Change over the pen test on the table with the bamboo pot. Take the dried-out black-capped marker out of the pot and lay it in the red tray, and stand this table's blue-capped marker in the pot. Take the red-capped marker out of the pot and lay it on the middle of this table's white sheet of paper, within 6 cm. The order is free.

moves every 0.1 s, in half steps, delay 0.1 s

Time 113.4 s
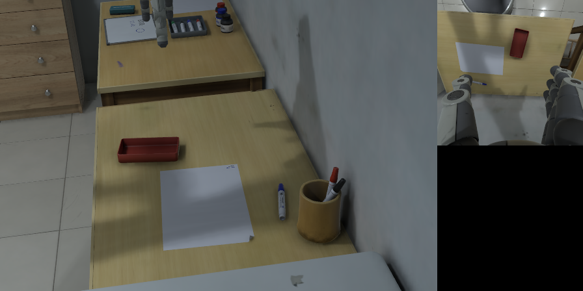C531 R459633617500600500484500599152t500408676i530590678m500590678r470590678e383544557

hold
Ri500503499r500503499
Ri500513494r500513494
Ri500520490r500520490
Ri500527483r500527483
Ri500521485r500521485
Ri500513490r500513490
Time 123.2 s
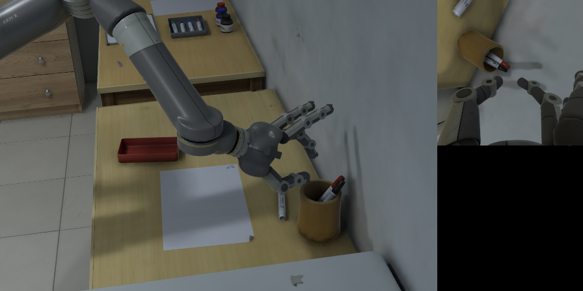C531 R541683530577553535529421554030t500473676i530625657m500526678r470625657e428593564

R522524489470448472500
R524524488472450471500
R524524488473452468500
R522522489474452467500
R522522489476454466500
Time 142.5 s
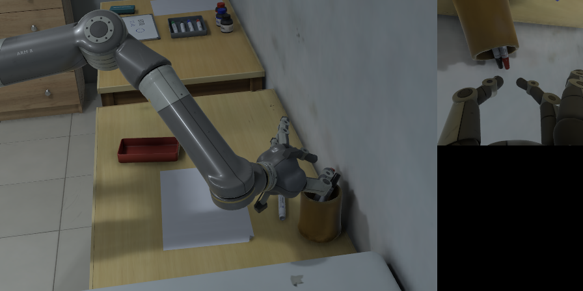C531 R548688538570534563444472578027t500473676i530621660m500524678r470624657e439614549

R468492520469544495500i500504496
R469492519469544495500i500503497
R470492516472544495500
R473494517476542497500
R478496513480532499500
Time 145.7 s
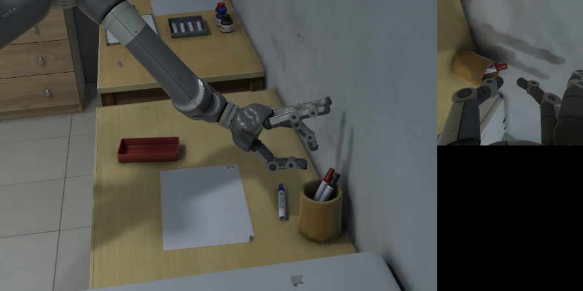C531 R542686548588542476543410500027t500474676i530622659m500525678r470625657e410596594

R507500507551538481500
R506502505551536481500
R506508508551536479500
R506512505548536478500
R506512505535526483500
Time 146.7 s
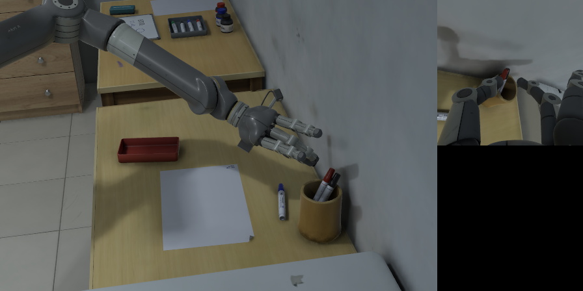C531 R545690551582540460496433426027t500474676i530622659m500525678r470625657e403622608

R502512503522518487500
R502516506527522483500
R503514505527520483500
R503512500521516485500
R503510500515512490500e499530491
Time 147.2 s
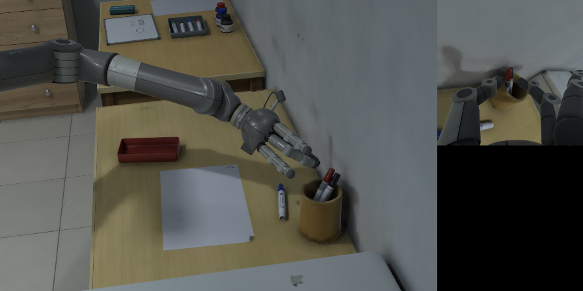C531 R546694552580539455475455415027t500474676i530622659m500525678r470625657e396652610

R501504502508506494500
hold
hold
hold
hold
hold
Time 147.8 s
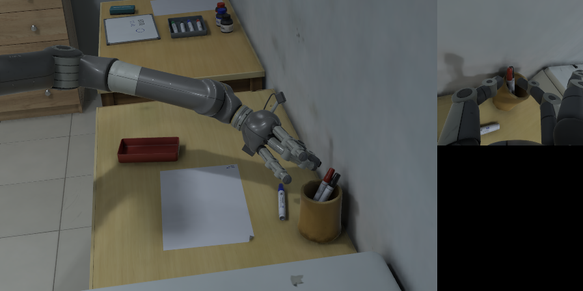C531 R546695552580538454470460414027t500474676i530622659m500525678r470625657e396656609

R500500497
hold
R500500497
hold
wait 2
Re502484503
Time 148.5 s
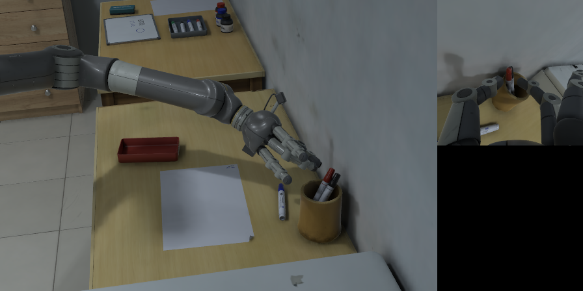C531 R546695551580538454470460414027t500474676i530622659m500525678r470625657e396655609

Re506470505
Re506466505
Re510468503
Re507470503
R504500499498502501500
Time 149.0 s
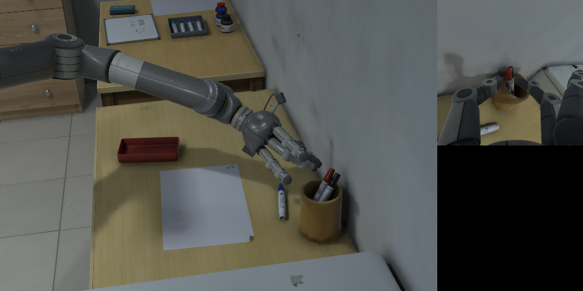C531 R546695551580538454470460414027t500474676i530622659m500525678r470625657e398649610

R508504497496504501500e503528490
R517512496494506499500e508550480
R524514493494508499500e518556470
R525516487494506499500e524536471
R524514485497504500500e524514475
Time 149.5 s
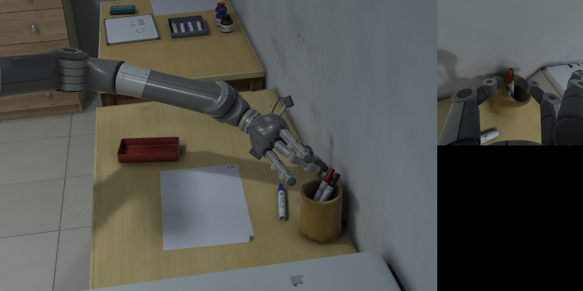C531 R550697550577536448465456417027t500474676i530622659m500525678r470625657e400656605

R521508488
R515508490t500501500i500503498m500498500
R509506491t500504500m500495500
R507502495m500495500
Rt500504500m500495500
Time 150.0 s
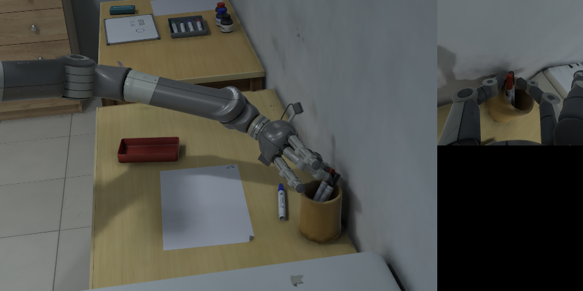C531 R555699547577536447464456418023t500476675i530624658m500522678r470625657e405659600

R502500499t500504500m500495500
Rt500504500m500495500
Rt500504501m500495500
Rt500499500m500498499
Rt500506497i500497503m500489495r500497503
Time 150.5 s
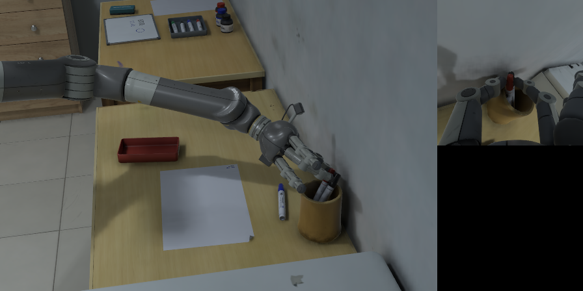C531 R555699547577536447464456418013t500480676i530625657m500516679r470625657e406659600

Rt500512495i500493506m500480491r500494505
Rt500517493i500493506m500476489r500493506
Ri500492506r500492506
Ri500492506m500477489r500492506
R500494500i500492506r500492506
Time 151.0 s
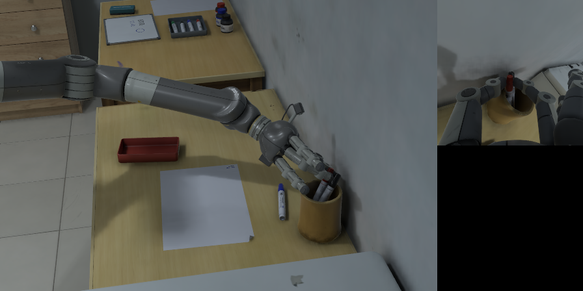C531 R555699547577536447464456418009t500481675i530616664m500514677r470616664e406659600

R500486500i500492505r500492505
R500470500i500492505r500492505
R499450498i500492505r500492505
R500432500i500492505r500492505
R500420500r500491504
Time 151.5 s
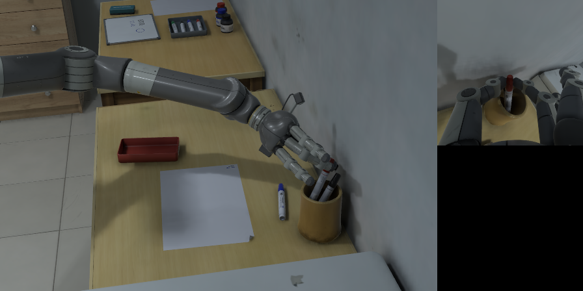C531 R555691547577536447464456418009t500481675i530604672m500514677r470604672e406654602

R492422503502500503500
R479434505506502508500i500499500r500495502
R463452509512502516500
R446472514518502522500
R437494518521502527500i500497501
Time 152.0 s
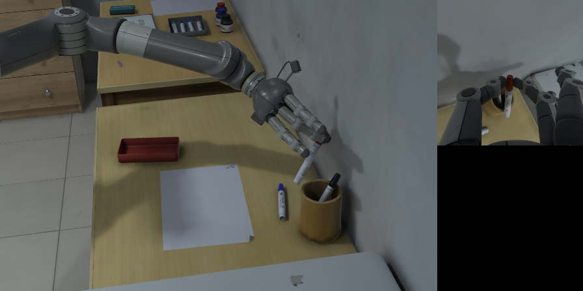C531 R549674548573546449467458415009t500481675i530599675m500514677r470595676e404631607

R433514520521502529500
R435534519522502531500
R438554517522502531500i500498501
R442562514522502531500
R444564515522504531500
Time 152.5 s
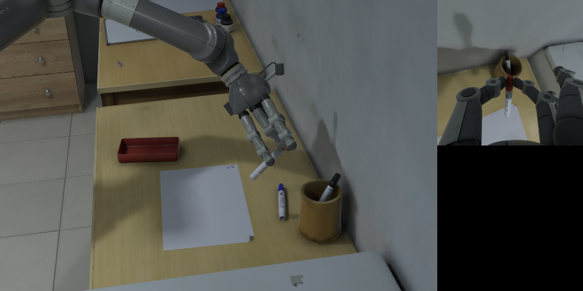C531 R531683554557573461476469408009t500481675i530595676m500514677r470595676e400605607

R444560515522504531500
R446560514522502531500
R448560512522502531500
R448560512522502531500
R446562514522502531500
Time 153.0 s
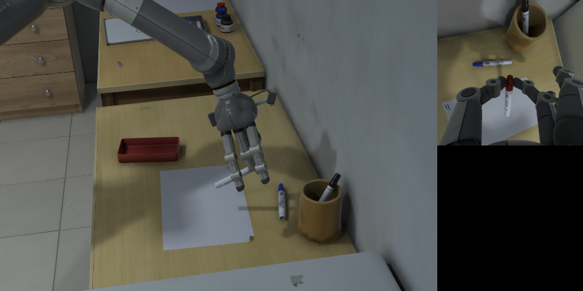C531 R515701559532592477481482403009t500481675i530595676m500514677r470595676e405596599

R446562514522504531500
R446562514522504531500
R445564512521502529500
R452554512517502525500e530520476
R467538509512502516500
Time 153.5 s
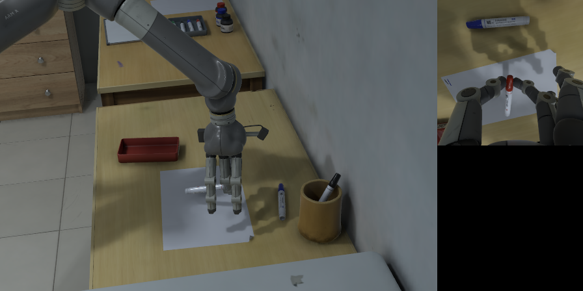C531 R499718563505600496482497402009t500481675i530595676m500514677r470595676e414596590

R482520505507500510500
R493508500
hold
hold
hold
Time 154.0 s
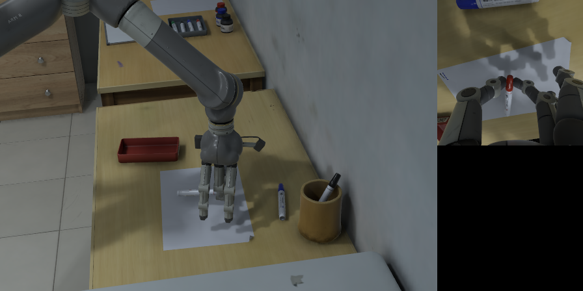C531 R495722565499600500481500402009t500481675i530595676m500514677r470595676e417599588

R500506497t500521490m500470485
R500514497t500522490m500469484
R500522500500502503500m500468484
R500522500t500516493m500475488
R500516500500500500500t500505498m500491497
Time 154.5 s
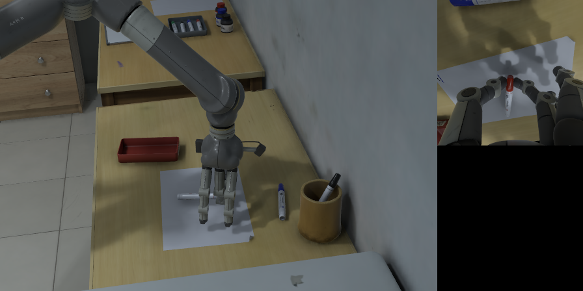C531 R495726564498600500481499402008t500483674i530595676m500514677r470595676e418601587

R499510498t500499500m500501500
Rt500498500m500501500
Rt500497500m500502499
Rt500496500m500503499
Rt500492501i500515492m500508500r500514493
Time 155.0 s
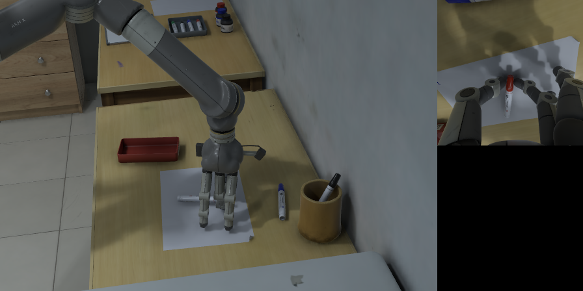C531 R495728564498600500481500402014t500479675i530595676m500517678r470595676e419602587

Rt500494501i500517491r500520489
Rt500497501i500520487r500520488
Ri500515489r500515489
Ri500512491r500510492
Ri500508494r500507494
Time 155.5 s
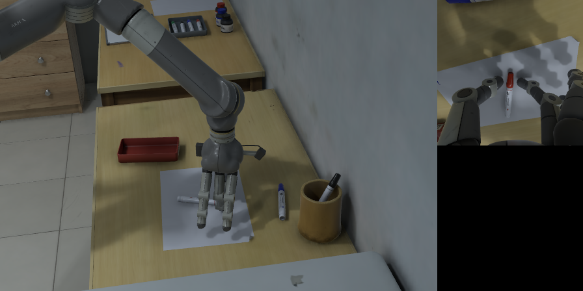C531 R495728564498600500481500402028t500474676i530619662m500525678r470619662e419602587

hold
R500492500i500501499
R500480500500498500500
R503468498500490497500t500503499i500500499m500495499r500499501
R507460495501478494500t500501500i500502498m500499500r500501499
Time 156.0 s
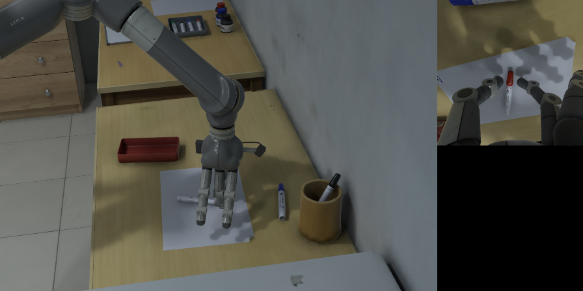C531 R495725564498600500483500402027t500474676i530623659m500525678r470624658e418601587

R510462490501462492500i500504496
R514472485501448487500i500505496
R518476485500440486500i500505496
R519476482498438484500i500502498
R517476483496436483500
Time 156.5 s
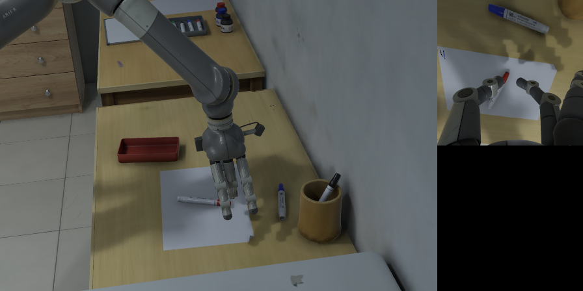C531 R499716561509600502528499404025t500475676i530625657m500523678r470625657e417589581

R517476483495436482500i500501499
R518478485492438481500
R517478483489440481500
R517478483489438481500e498462455
R517478483486438480500e499464450
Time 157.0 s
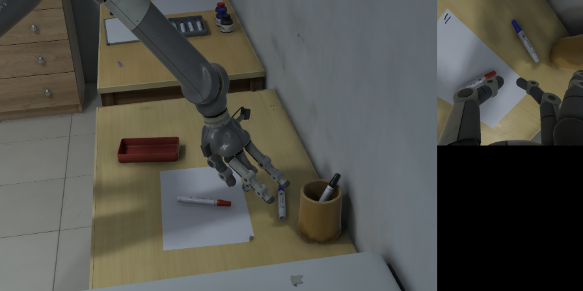C531 R505710556525597504577483438025t500475676i530623658m500523678r470625657e416577569

R517478483483440480500e500466441
R518476485483442480500e498468435
R518478485481442479500e499472432
R519478482479442478500e499474430
R519478482478442479500e501478428
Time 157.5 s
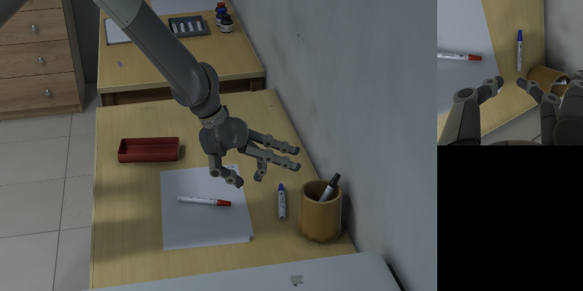C531 R510703552540591507592460495025t500475676i530623658m500523678r470625657e416568553

R517478483475444478500e501484426
R518478485473444480500
R518478485472444478500
R518478485469446478500
R522478482468448479500
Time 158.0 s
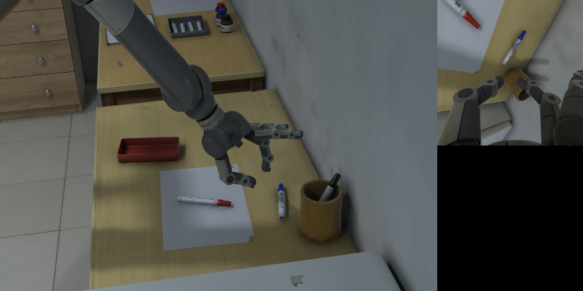C531 R516697547554584510568450553025t500475676i530623658m500523678r470625657e416564533

R530482486468450479500
R540488487467450477500
R554492489464452477500
R565496491462454478500
R571498494462454478500
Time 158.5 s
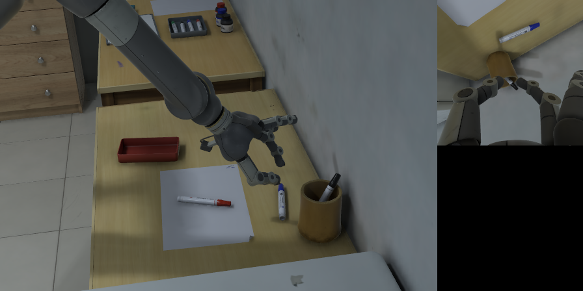C531 R528693544565575512522466592025t500475676i530624658m500523678r470625657e418566523

R573500493461456476500
R572500491459458477500
R567500494461462479500
R550500494470472482500
R532498497481482487500
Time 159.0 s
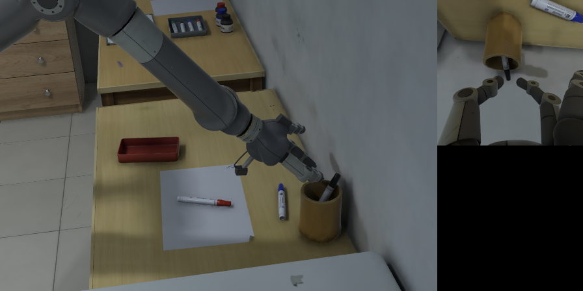C531 R547693541574566513479503598025t500475676i530623658m500523678r470625657e426577522

R516498498491492494500
hold
hold
hold
hold
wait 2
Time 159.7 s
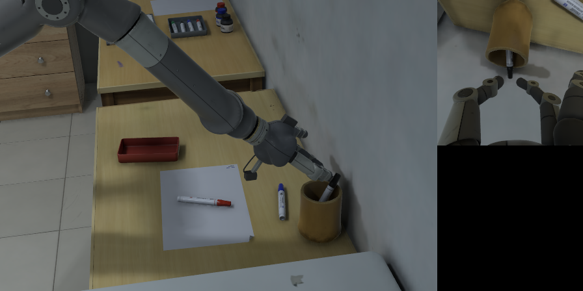C531 R550692541576563514474510596025t500475676i530624658m500523678r470625657e427580522

R501498502
hold
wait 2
R503504500499500498500
R508510501
R517518503
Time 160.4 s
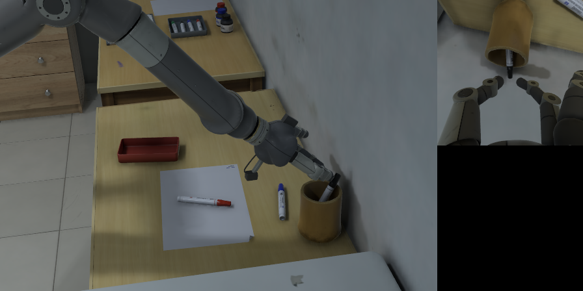C531 R551693542576563514474511596025t500475676i530624658m500523678r470625657e428580523

R522522504497498500500
R523522505
R521518505
R517514503
R514510502t500504500i500501499m500496500
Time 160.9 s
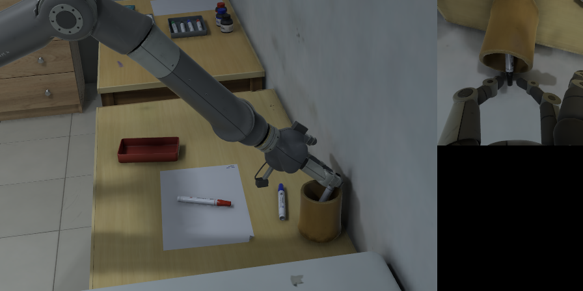C531 R557698542576563513473512596025t500475676i530624658m500523678r470625657e431587524

R510506503t500505500
R504504502t500505500m500496500
Rt500505500m500496500
Rt500505500m500496500
R500500500t500505500m500496500
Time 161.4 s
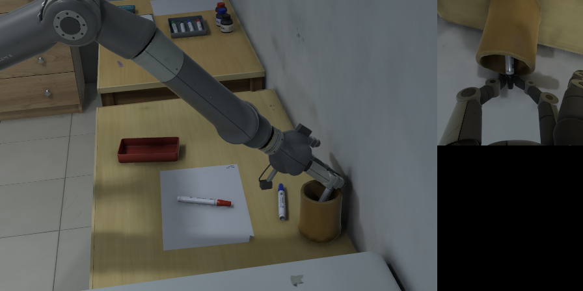C531 R559700543576563513473512596014t500481676i530623659m500518678r470625657e433590524

Rt500501500m500499500
Rt500506497i500501499m500490496r500497502
Rt500512495i500497503m500481492r500493506
Rt500516493i500493506m500474488r500492506
Ri500491507r500492506
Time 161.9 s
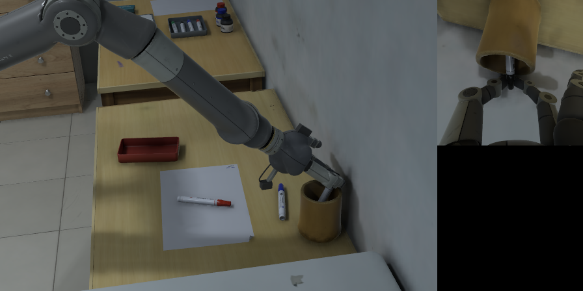C531 R559700543576563513473512596009t500484675i530621661m500516677r470620660e433590524

Rt500516493i500491507r500492506
R500498500i500493505r500492505
R500492500i500495504r500492505
R500480500r500492505
R500460500r500492504
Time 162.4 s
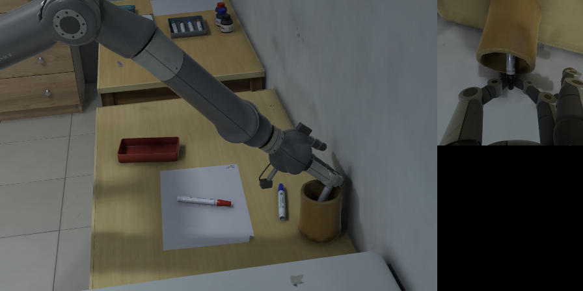C531 R559699543576563513473512596008t500484675i530610669m500515677r470608669e433590524

R500440500r500492504
R500424500r500493504
R496418501
R484420512501502504500r500496503
R468428525503504508500
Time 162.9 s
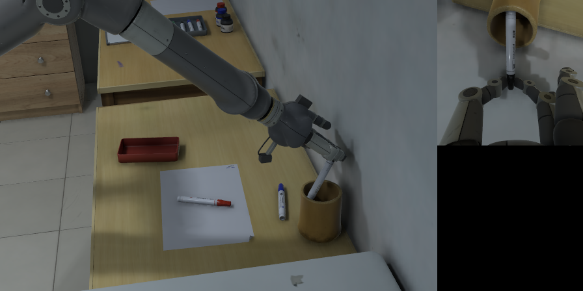C531 R558680543576563513474512596008t500484675i530606672m500515677r470598675e427579523

R450440543505504514500
R436452555507506517500
R428456561508508519500
R425460563507508520500
R426474562507508520500e453458548
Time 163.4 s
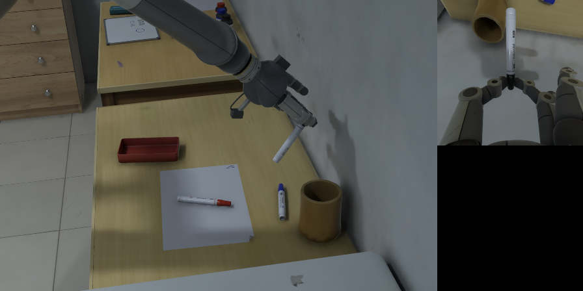C531 R541665557568572513478503598008t500484675i530606672m500515677r470596676e415562530

R426494562507508520500
R426520562504508519500
R428540558504508519500
R431550558505508518500
R431552558507508520500
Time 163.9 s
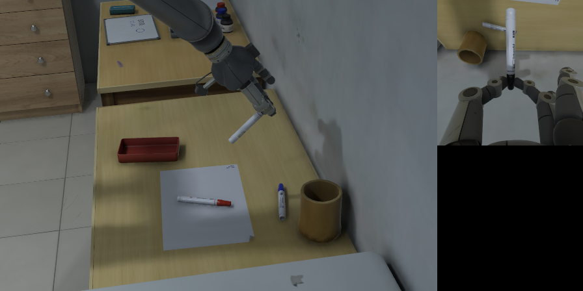C531 R521669574555582513486494599008t500484675i530606672m500515677r470596676e405555543

R429552560505508521500
R428552558502508520500
R428552558503508518500
R431550558504510519500
R430550557502510520500
